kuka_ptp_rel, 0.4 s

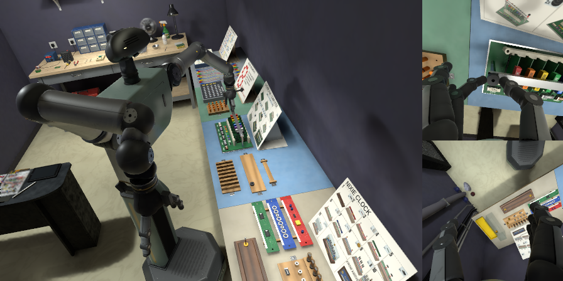R joints -7 139 1 93 -77 48 13, 429 -522 585, 0 0 -100, 0 100 0, 126, tips 0 -75 145, 23 74 147, 0 74 147, -23 74 147. L joints 15 93 -76 60 -33 29 -163, 181 799 128, 1 0 -100, 55 -84 0, 21, tips 0 21 145, 23 -78 145, 0 -18 146, -23 -78 145. Torso joints 934. Base. Camera 789 -895 1188, -35 73 -59, 93 34 -13

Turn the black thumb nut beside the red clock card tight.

L: PTP_REL {A1 0.68, A2 -0.06, A3 -0.50, A4 -0.06, A5 -0.24, A6 -0.12, A7 12.28}
L: GRIP(27.0)
L: SET_thumb({thumb_x 0.0, thumb_y 4.6, thumb_z 0.4})
L: SET_middle({middle_x 0.0, middle_y -3.8, middle_z 0.4})
